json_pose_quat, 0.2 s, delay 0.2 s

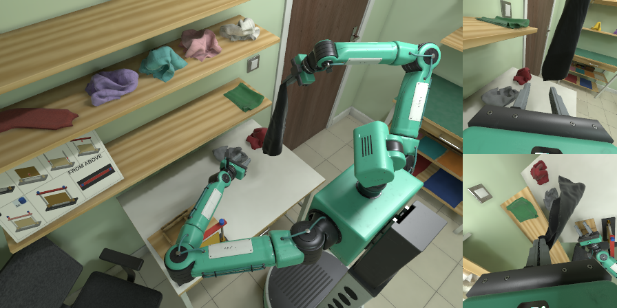R 554 -116 648, 55 20 -81, -82 34 -47, 2. L 551 103 327, 31 -90 -31, -95 -33 -1, 40. Base. Camera -85 673 1405, 50 -39 -77, -63 -78 -1
{"right": {"position": [0.554, -0.116, 0.648], "rotation": [0.294, -0.570, 0.763, -0.085], "gripper": 0.002}, "left": {"position": [0.551, 0.103, 0.327], "rotation": [0.336, 0.657, -0.474, 0.481], "gripper": 0.040}, "base": [0.000, 0.000, 0.000]}

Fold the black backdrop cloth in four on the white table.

{"right": {"position": [0.559, -0.113, 0.637], "rotation": [0.243, -0.488, 0.836, -0.070], "gripper": 0.000}}
